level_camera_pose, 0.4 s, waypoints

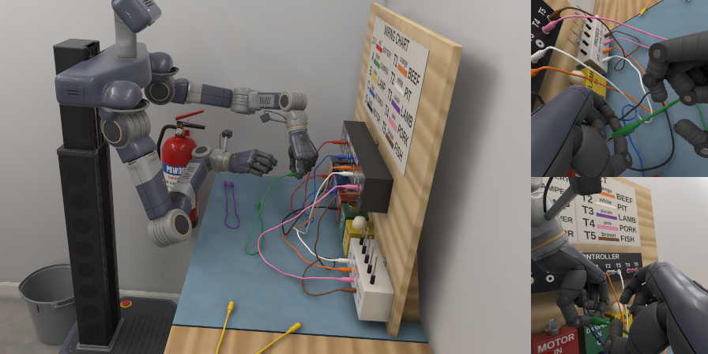R 70 596 1381, 93 36 0, 26 -67 -69, 11, tips 18 28 106, 18 66 108, 6 44 74, -10 40 66, -21 39 60. L 137 626 1390, -2 100 3, -36 -4 93, 0, tips 18 -36 105, 19 -56 107, 7 -45 63, -10 -43 56, -22 -42 51. Base. Camera 786, 3 41 91, 100 -7 0
R518649595593536500526433431011t500500500i500500500m500500500r500500500l500500500 L534656597498600503464496593000t500500500i500500500m500500500r500500500l500500500 B500500500

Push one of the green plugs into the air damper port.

R526654595594533503525436428011m500501500 L534657597t502487494i503515490m500500501l501501500
